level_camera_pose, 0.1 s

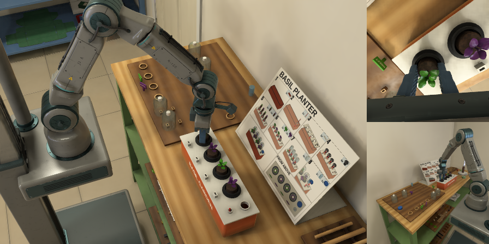R 51 1060 939, 0 100 0, -16 0 -99, 32. Base. Camera 1174, -1 73 69, 100 1 0
R513765485500600500484500401032 B500500500

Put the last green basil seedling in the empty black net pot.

R513765485500600500484500401047
